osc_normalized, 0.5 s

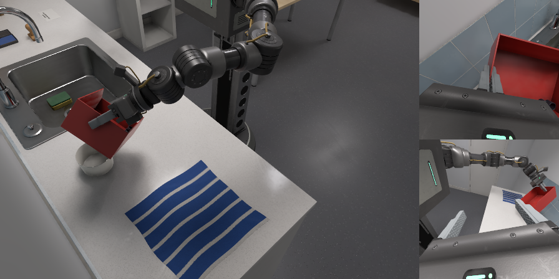R 398 -102 347, -9 97 -23, 89 18 41, 110. L 810 381 275, 80 -42 -43, -60 -61 -52, 3. Camera 976 974 850, -46 -47 -75, -74 67 3

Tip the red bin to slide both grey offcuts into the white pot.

[0.000, 0.000, 0.000, 0.000, 0.000, 0.000, -1.00, 0.380, -0.059, 0.253, -0.026, -0.381, 0.058, 1.00]
